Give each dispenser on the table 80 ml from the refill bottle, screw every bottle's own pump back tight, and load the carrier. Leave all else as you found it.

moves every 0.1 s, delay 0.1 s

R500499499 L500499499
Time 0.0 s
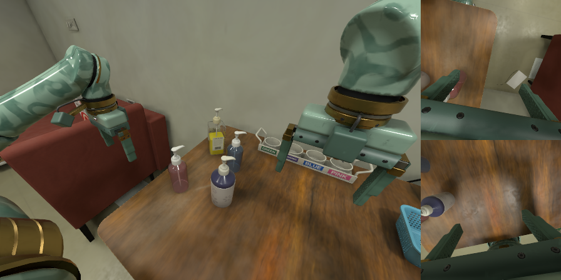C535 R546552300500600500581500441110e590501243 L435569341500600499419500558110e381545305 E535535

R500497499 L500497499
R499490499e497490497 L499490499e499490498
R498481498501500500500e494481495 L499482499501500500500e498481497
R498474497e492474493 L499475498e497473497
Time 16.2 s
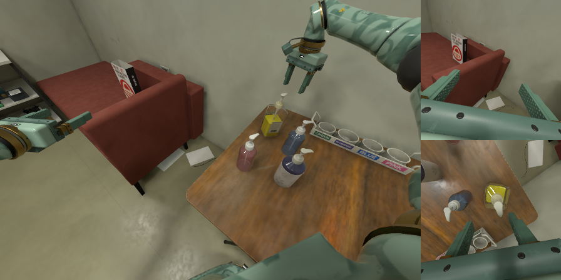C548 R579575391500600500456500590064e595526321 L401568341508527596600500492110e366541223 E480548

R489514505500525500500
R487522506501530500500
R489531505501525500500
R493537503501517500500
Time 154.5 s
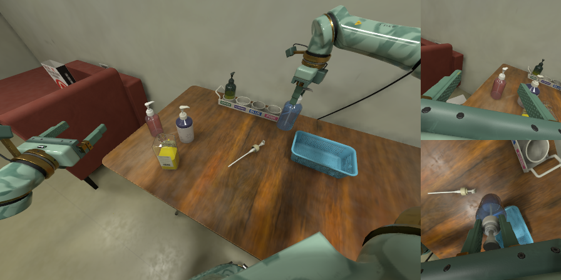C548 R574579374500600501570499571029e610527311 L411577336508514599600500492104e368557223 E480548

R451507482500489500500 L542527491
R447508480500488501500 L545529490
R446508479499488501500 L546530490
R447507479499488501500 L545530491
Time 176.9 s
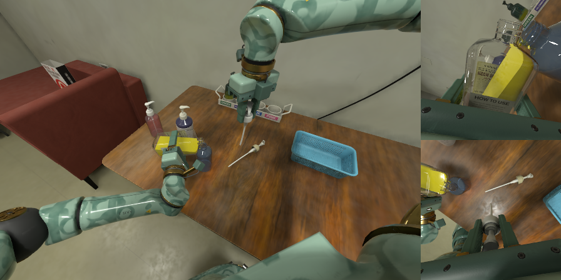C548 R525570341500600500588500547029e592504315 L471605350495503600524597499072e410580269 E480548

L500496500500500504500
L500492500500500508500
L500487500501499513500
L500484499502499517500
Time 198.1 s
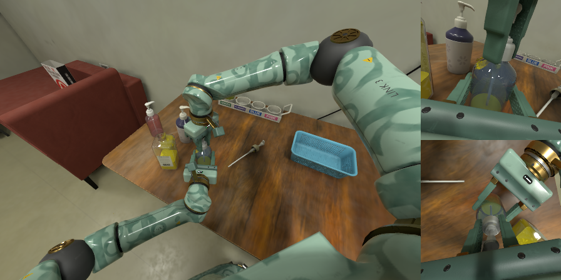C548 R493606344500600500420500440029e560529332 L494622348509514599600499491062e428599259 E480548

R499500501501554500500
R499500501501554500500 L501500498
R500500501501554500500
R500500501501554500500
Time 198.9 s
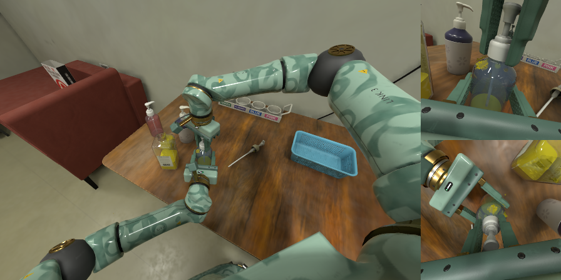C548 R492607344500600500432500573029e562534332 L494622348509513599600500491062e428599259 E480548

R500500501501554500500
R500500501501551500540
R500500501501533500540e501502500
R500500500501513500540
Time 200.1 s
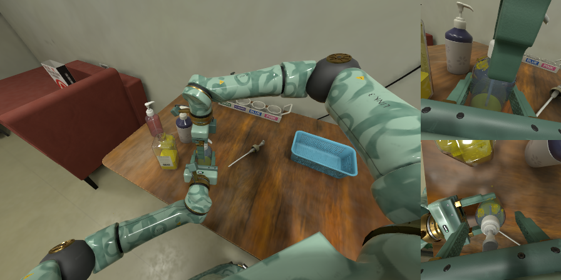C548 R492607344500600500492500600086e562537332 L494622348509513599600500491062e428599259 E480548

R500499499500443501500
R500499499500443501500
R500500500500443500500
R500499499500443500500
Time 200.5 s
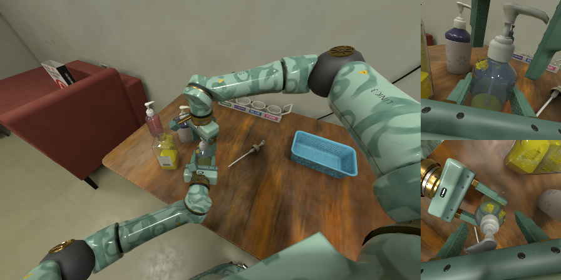C548 R492607344500600500428500570086e562534332 L494622348509513599600500491062e428599259 E480548

R500499500500443500500
R501499500499444500500
R501500500499443500500
R500499499500443501500
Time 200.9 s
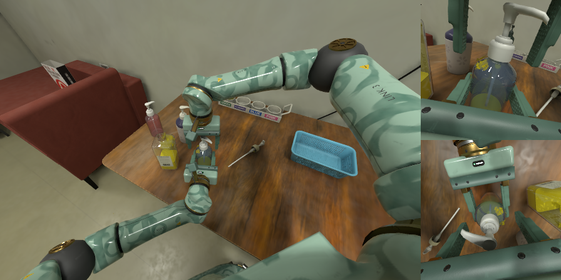C548 R492607344500600500401500484086e561530332 L494622348509513599600500491062e428599259 E480548

R500500499500443501500
R500499500500444500500
R500499500500444500500
R500499499500443500500
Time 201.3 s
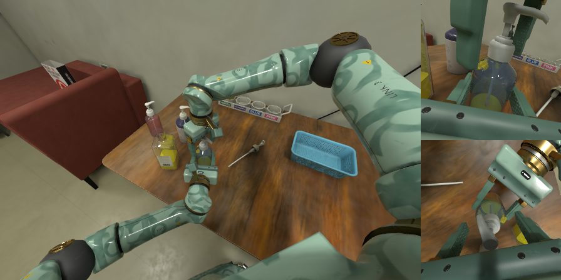C548 R492607344500600500445500417086e560528331 L494622348509513599600500491062e428599259 E480548

R500500499500443501500
R500500500499444501500
R500499500499443500500
R500499500500443500500
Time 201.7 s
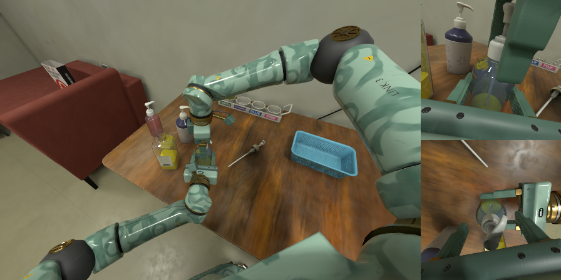C548 R492607344500600500524500403086e559526331 L494622348509513599600500491062e428599259 E480548

R500500499500444500500
R500499499500444500500
R500499500500443500500
R500500500499443500500
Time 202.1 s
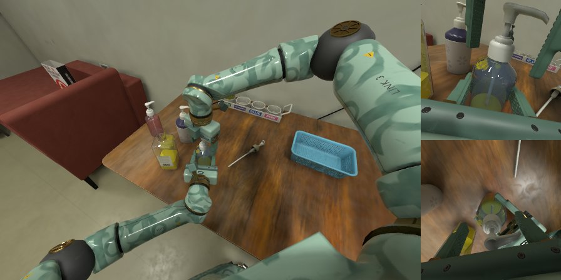C548 R492607344500600500582500443086e558525331 L494622348509513599600500491062e428599259 E480548

R500500499499443500500
R500499499499443501500
R501499500500448501500
R501500500500467500500
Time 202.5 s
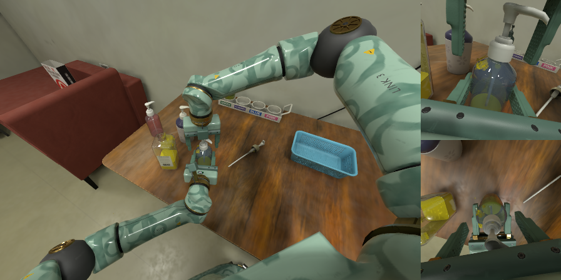C548 R492607344500600500598500522086e558523331 L494622348509513599600500491062e428599259 E480548

R500500500500487500500
hold
R500499500500500500460
R500499499500500500460
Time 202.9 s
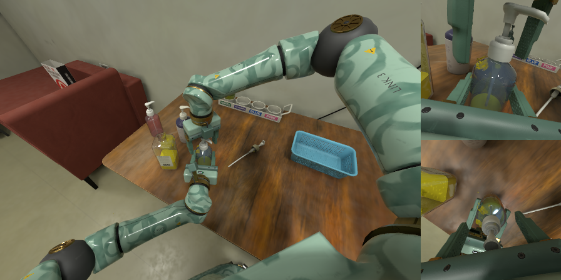C548 R492607344500600500587500550086e558523331 L494622348509513599600500491062e428599259 E480548

R500499499500500500460
R500500500500501500475
hold
hold
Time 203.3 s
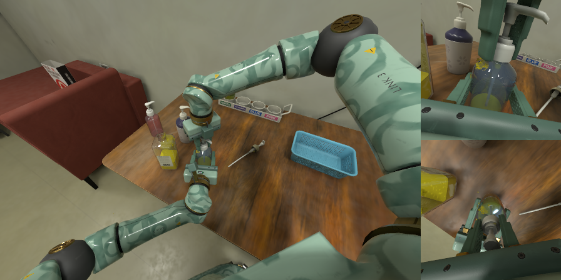C548 R492607344500600500587500550030e558523331 L494622348509514599600500491062e428599259 E480548

hold
hold
R500500499500522500492
R500500499501545499500e500500500
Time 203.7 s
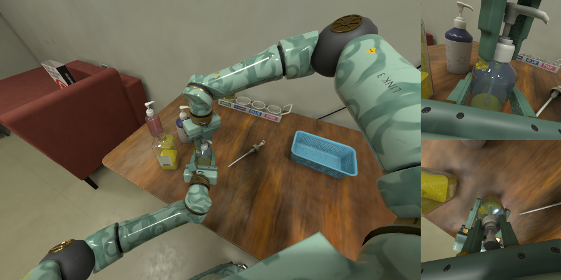C548 R492607344500600500587500549030e558523331 L494622348509514599600500491061e428599259 E480548

R500500499501555499500
R500500500500556500500
R500500500500557500500
R500500500500556500500
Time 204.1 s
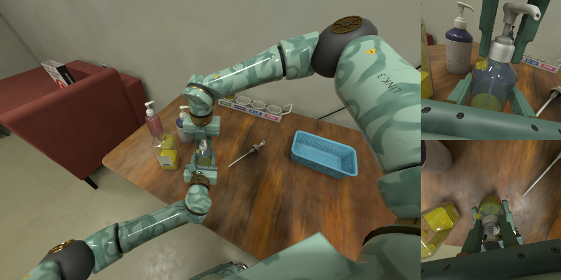C548 R493607344500600500595500470029e558524331 L494622348509514599600499491061e428599259 E480548

R499500499501556500500
R499500500501556500500e500500500
R499500500501556500500
R499500500500557500500
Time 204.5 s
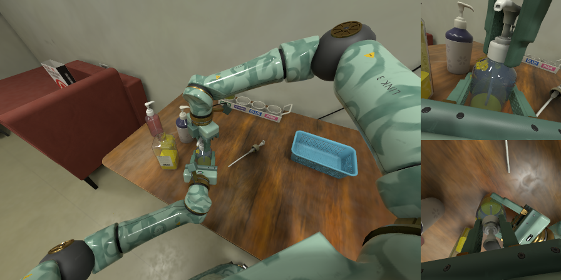C548 R493607344500600500553500415029e559525331 L494621348509513599600499491061e428599259 E480548

R499500500501557500500
R499500500501556500500
R499500500501556500500
R499500501501556500500
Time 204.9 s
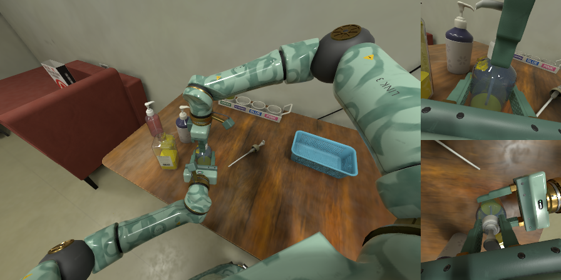C548 R493607344500600500464500407029e560527331 L494621348509514599600499491061e428599259 E480548

R499500501501557500500
R499500501501556500500
R499500501501556500500
R499500501501555500500
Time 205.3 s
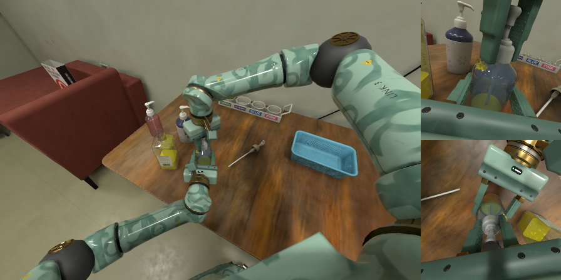C548 R493607344500600500407500462029e561530332 L494621348509514599600499491061e428599259 E480548

R499500501501549500500
R500500501501541500500
R500500501501537500500
R500500501500537500500
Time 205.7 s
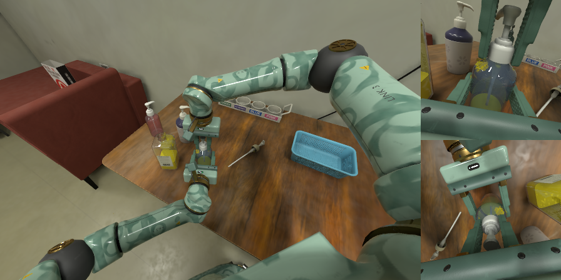C548 R493607344500600500404500527029e562533332 L494621348510514599600500490061e427599259 E480548

R500500501500538500500
R500500501500536499500e499501500
R500500501501525499500
hold
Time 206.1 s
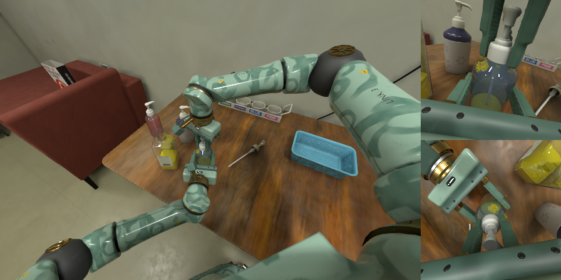C548 R493607344500600500423500564030e562534332 L494622348511514598599499489062e426599259 E480548

hold
hold
R499499501500502500500
R499499501500500500500
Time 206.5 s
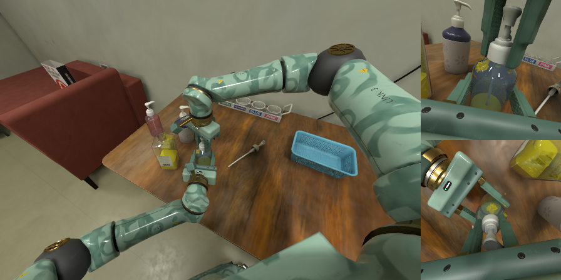C548 R493607344500600500428500569029e562534332 L494622348512514598599499488062e426598259 E480548

hold
hold
hold
R500500500500500500500 L500500500500500500500
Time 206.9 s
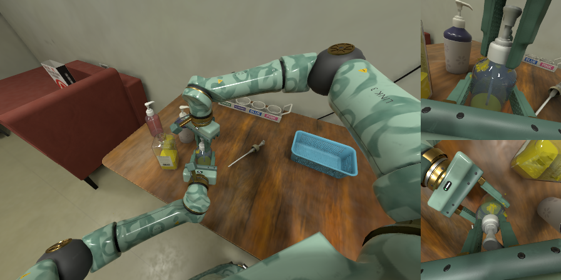C548 R493607344500600500427500568029e561533332 L494622348511514598599499489062e427599259 E480548

hold
hold
hold
hold
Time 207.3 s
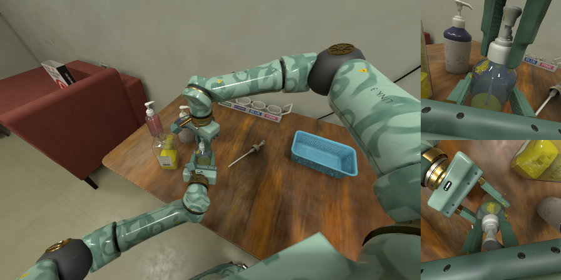C548 R492607344500600500427500568029e561534332 L494622348511514598599499489062e427599259 E480548

hold
hold
hold
R500500500500500500540 L500500500500500500539
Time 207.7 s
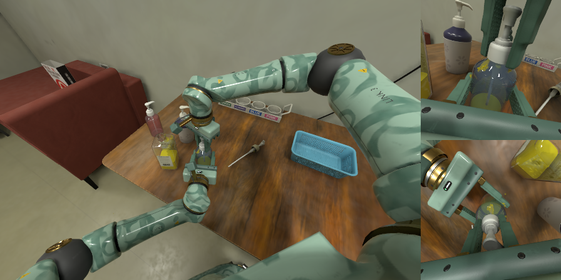C548 R493607344500600500427500568029e561534332 L494622348511514598599499489062e427599259 E480548

R500500500500500500540
R500499499500500500540 L500499500
R500499499500500500517
hold
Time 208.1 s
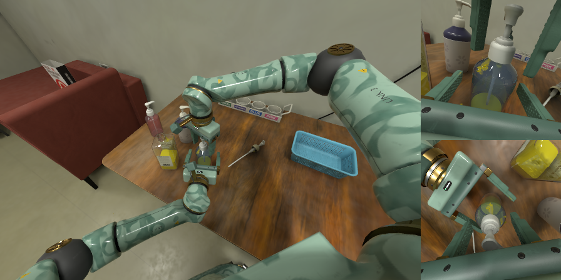C548 R492607344500600500426500568086e561533332 L494622348511514598599499489101e427599259 E480548

hold
hold
L500499497501499500500
L500498493501498501500
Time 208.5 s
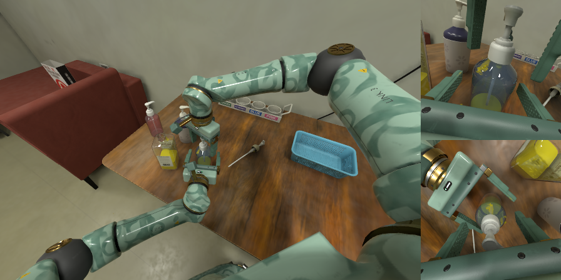C548 R492607344500600500427500568086e561534332 L494622348511514598599499489101e427599259 E480548

R500499500501500500500 L499497483
R500499501502499499500 L497496472
R500499501507491496500 L492493463
R500499500513483493500 L486491460
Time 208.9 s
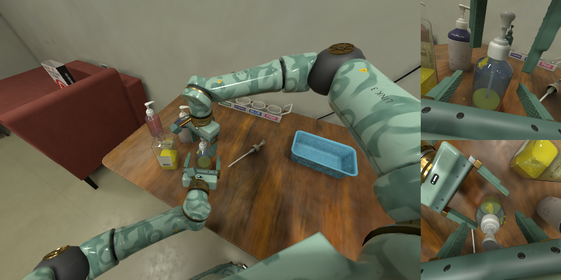C548 R492607344502600502425500567086e560532332 L493620339509514599600500491101e423602252 E480548

R500499500520474490500 L474488468
R501498501525467489500 L463484480
R500497501528464490500 L454481492e456484488
R499497500528466492500 L449479499e454477491
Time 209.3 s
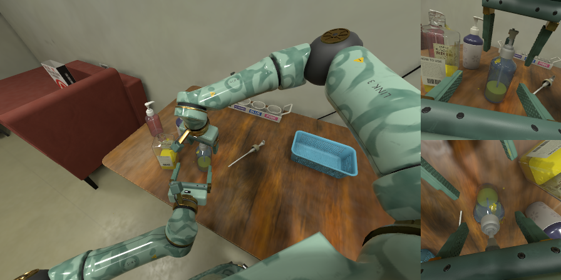C548 R493607345508593535405497531086e553524331 L481615328509514599600500491101e408600244 E480548

R499497499521474495500 L448477503e455473490
R499498499514482498500 L448476504e457471488
R500499500508491499500 L448476504e460469486
L448476504e463467484
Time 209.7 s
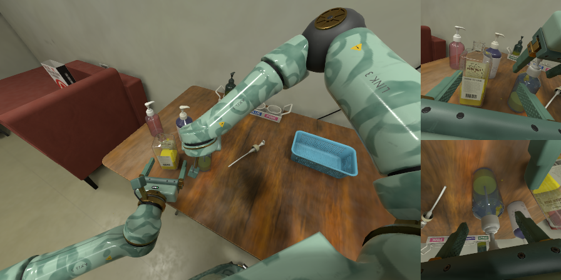C548 R492606345497580560400499496086e550520330 L460606328509514599600500491101e390588240 E480548

L449475505e466465483
L451474506
L452472507
L453470507
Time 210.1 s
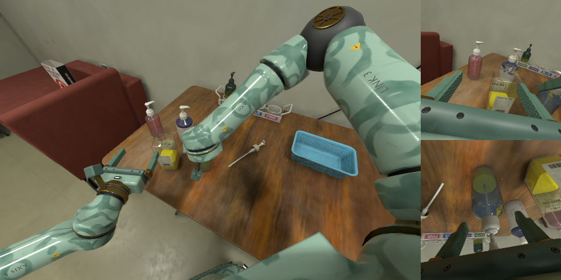C548 R492606345497579562400499496086e550520330 L441597330509514599600500491101e379577234 E480548

L453470507
L453469508
L455470507
R500499499500500500460 L459472507
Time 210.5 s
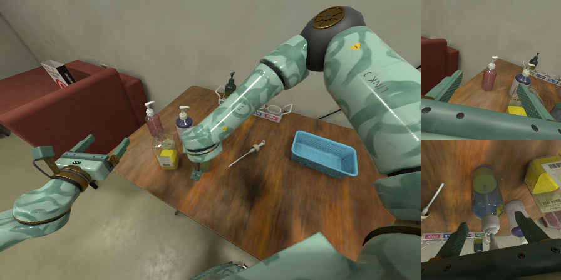C548 R492606345497579561400499496086e550520330 L419583334509514599600500491101e369560224 E480548

R500499499500500500460 L468478505
R500499500500500500460 L478485503
R500500500500500500471 L489492501
hold
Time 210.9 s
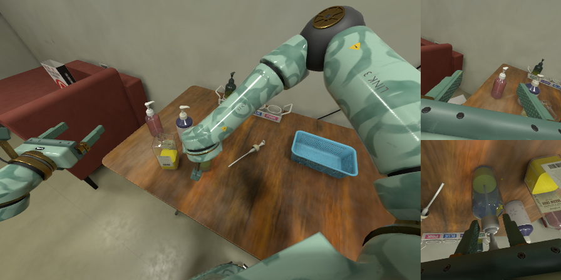C548 R492606345497579561400500496043e550520330 L408575336509514599600500491101e368554220 E480548

L500500500
L500500500
hold
hold
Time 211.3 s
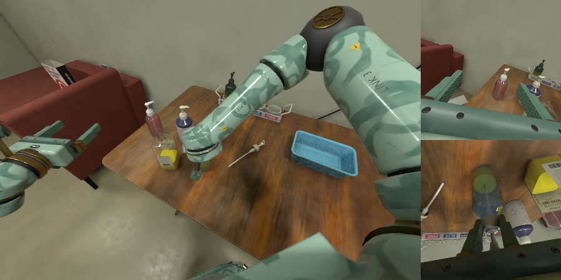C548 R492606345497579562400500496029e549520330 L407574336509514599600500491101e367554220 E480548

R501492500
R502483501500499500500
R508471504500495500500
R516465507500491500500
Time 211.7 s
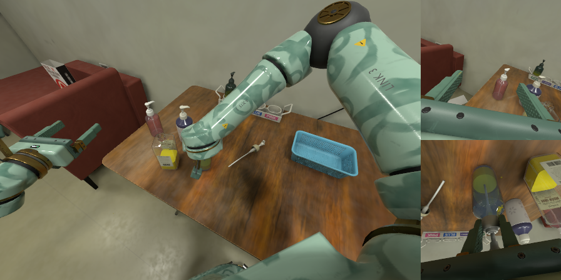C548 R493601345496579561400500494029e554515329 L407574336509514599600500491101e368554220 E480548

R527468512500486500500e554479490
R536476517500482500500e569487486
R544485519500480500500e582504481
R548491521500479501500e590525474
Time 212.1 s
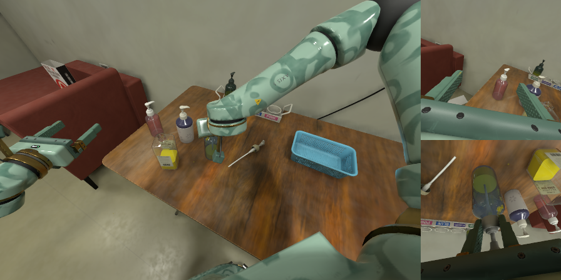C548 R503591350485579560403500476029e573510325 L407575336509513599600500491101e368554220 E480548

R548495521500479501500e587537466
R549495523501479501500e576541459
R550494523501478500500e561539457
R550494523501478500500e544533459
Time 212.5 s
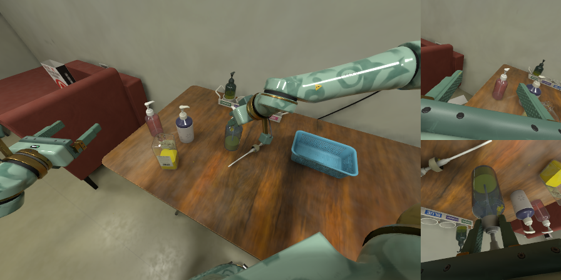C548 R526587361466579551417499445029e613527307 L407574336509514599600500491101e367554220 E480548

R551495523501478500500e531525466
R550495523501479500500e520516475
R548494522501480500500
R543495520501481500500
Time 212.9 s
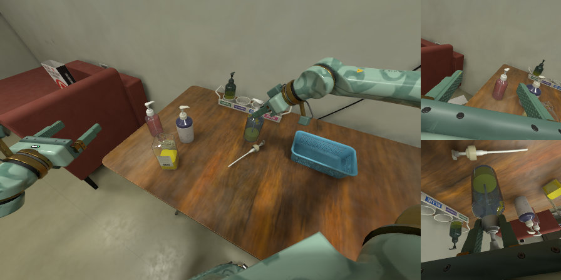C548 R547585370452579538437499422029e623534296 L407574336509514599600500491101e367554220 E480548

R533496514501485500500
R521497509501490500500
R510498504500495499500
R503499501500498499500
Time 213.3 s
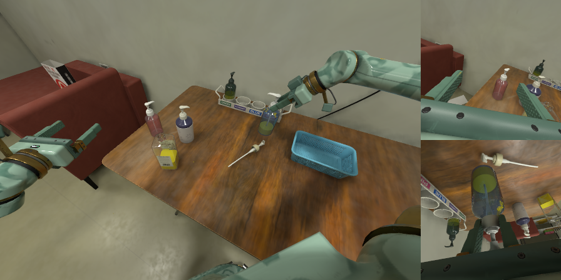C548 R559584375445578529452500412029e623535295 L407574336509514599600500491101e367554220 E480548

hold
hold
hold
B502501502
